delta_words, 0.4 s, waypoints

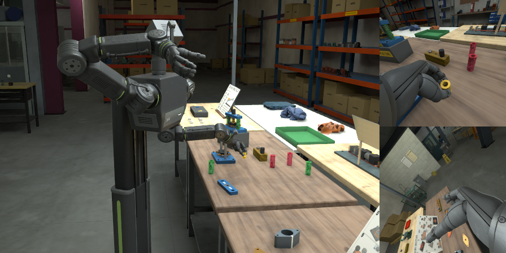R 26 72 1177, 94 23 -25, -32 30 -90, 81, tips 13 -10 103, 18 89 104, 3 90 105, -11 90 102, -24 88 86. L 305 633 2008, 48 84 -26, -48 0 -88, 16, tips 13 -25 104, 20 -54 105, 5 -53 105, -8 -34 50, -18 -33 46. Base. Camera 714, 0 23 97, 100 0 0

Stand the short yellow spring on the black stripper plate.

R left 1 L left 58 up 80 away 51 ccw 11 close 15t501483495i499509498m500508497r500499498l500499498 B500500500
